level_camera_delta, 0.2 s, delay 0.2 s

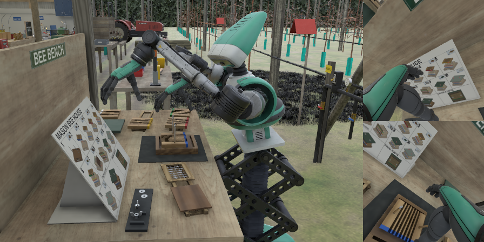R -30 376 1326, 2 100 -1, -100 2 -8, 96, tips 15 -24 116, 21 118 117, 4 119 118, -13 119 114, -27 112 96. L -201 267 1084, -1 100 0, 95 1 30, 96, tips 15 12 123, 21 -106 124, 4 -106 125, -13 -107 122, -28 -104 102. Base. Camera 547, 0 30 95, 100 0 0

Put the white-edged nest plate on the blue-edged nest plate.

R450495560500501500500t500500500i500500500m500500500r500500500l499502498 L500499500 B500500500
